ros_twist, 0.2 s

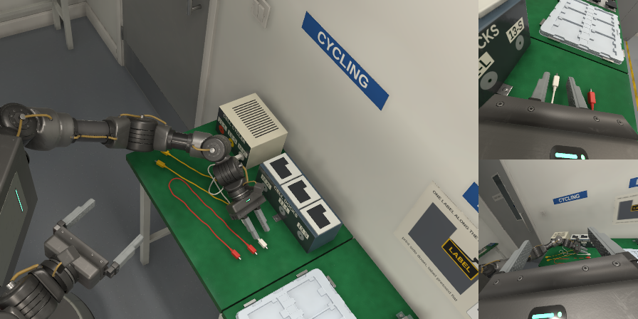R 394 -83 553, 52 85 -7, 85 -52 -4, 110. L 759 232 53, 58 -59 -56, -71 -70 0, 34. Base. Camera 529 -609 1486, 8 61 -79, 99 5 14

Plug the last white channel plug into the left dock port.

right_twist: {linear: {x: 0.000, y: 0.000, z: 0.000}, angular: {x: 0.00, y: 0.00, z: 0.00}}
right_gripper: {position: 0.110}
left_twist: {linear: {x: 0.024, y: -0.023, z: -0.046}, angular: {x: 0.00, y: 0.00, z: 0.00}}
left_gripper: {position: 0.034}
cmd_vel: {linear: {x: 0.000, y: 0.000}, angular: {z: 0.00}}
